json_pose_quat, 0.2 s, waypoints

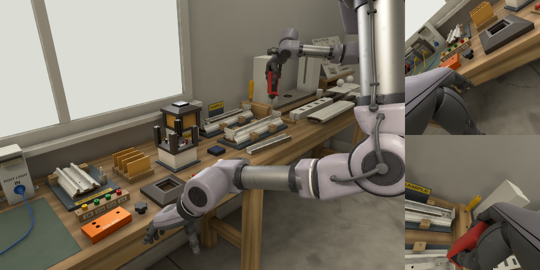R 434 -534 977, 0 -2 -100, 70 -71 1, 36, tips 21 22 124, 23 73 126, 5 72 126, -13 68 121, -32 67 110. L 356 356 745, 0 0 -100, -100 0 0, 96, tips 15 12 123, 26 -105 124, 5 -106 125, -16 -106 122, -40 -102 103. Base. Camera -19 795 1264, 50 -78 -37, -85 -53 -4
{"right": {"position": [0.434, -0.534, 0.977], "rotation": [0.009, 0.925, 0.380, -0.004], "gripper": 0.036, "thumb": [0.021, 0.022, 0.124], "index": [0.023, 0.073, 0.126], "middle": [0.005, 0.072, 0.126], "ring": [-0.013, 0.068, 0.121], "little": [-0.032, 0.067, 0.110]}, "left": {"position": [0.356, 0.356, 0.745], "rotation": [0.000, -0.707, 0.707, 0.000], "gripper": 0.096, "thumb": [0.015, 0.012, 0.123], "index": [0.026, -0.105, 0.124], "middle": [0.005, -0.106, 0.125], "ring": [-0.016, -0.106, 0.122], "little": [-0.040, -0.102, 0.103]}, "base": [0.000, 0.000, 0.000]}

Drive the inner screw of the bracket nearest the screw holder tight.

{"right": {"position": [0.434, -0.535, 0.976], "gripper": 0.021, "thumb": [0.023, 0.053, 0.113], "index": [0.021, 0.053, 0.120], "middle": [0.005, 0.064, 0.123], "ring": [-0.013, 0.066, 0.120]}, "left": {"position": [0.356, 0.355, 0.745]}}
